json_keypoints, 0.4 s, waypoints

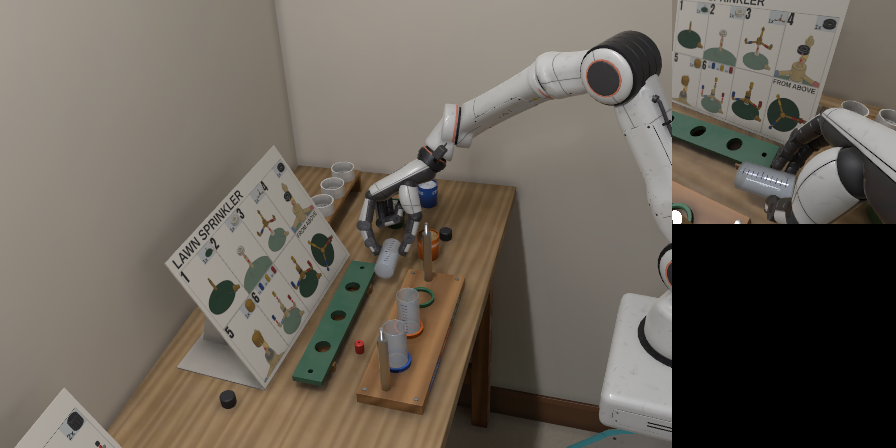R 657 -68 55, -11 48 -87, 99 13 -5, 35, tips 22 38 176, 34 94 178, 9 95 178, -14 57 87, -30 57 78. Base. Camera 147 1163 1046, 38 -73 -57, -91 -40 -9
{"arm": {"points": [670.2, -126.6, 158.9, 630.4, -71.9, 56.1, 684.4, -64.9, 53.4], "thumb": [21.9, 38.3, 176.3], "index": [33.7, 93.5, 177.9], "middle": [8.9, 94.8, 178.5], "ring": [-13.6, 57.2, 87.1], "little": [-29.6, 56.8, 78.3]}, "base": [0.0, 0.0, 0.000]}

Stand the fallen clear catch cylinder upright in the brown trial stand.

{"arm": {"points": [665.1, -90.4, 229.3, 635.1, -52.3, 117.8, 674.3, -47.0, 116.1], "thumb": [23.0, 53.3, 172.5], "index": [32.8, 87.1, 176.3], "middle": [8.9, 85.7, 175.5], "ring": [-14.5, 58.9, 80.6], "little": [-30.1, 58.6, 73.4]}, "base": [0.1, 0.1, 0.000]}
